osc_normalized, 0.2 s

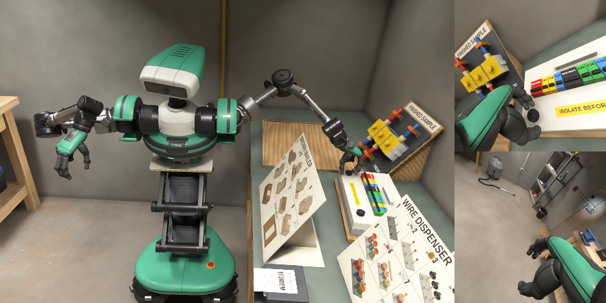R 405 -294 208, 0 1 -100, 83 -56 0, 55, tips 15 12 124, 24 82 125, 6 82 125, -10 41 66, -21 39 60. L 193 704 104, 2 0 -100, 25 -97 1, 40, tips 15 -19 124, 23 -74 126, 6 -74 125, -10 -40 66, -22 -40 59. Base. Camera 1343 206 826, -87 0 -49, -1 100 3

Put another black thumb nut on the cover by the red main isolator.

[0.000, 0.000, 0.000, 0.000, 0.000, 0.000, -0.15, 0.000, 0.000, 0.000, 0.000, 0.000, 0.000, 0.000, 0.000, 0.000, 0.000, 0.000, 0.000, 0.000, 0.000, 0.000, -0.002, 0.002, -0.004, -0.013, 0.007, 0.636, 0.17, 0.000, 0.000, 0.000, 0.000, 0.000, 0.000, 0.000, 0.000, 0.000, 0.000, 0.000, 0.000, 0.000, 0.000, 0.000, 0.000, 0.000, 0.000]
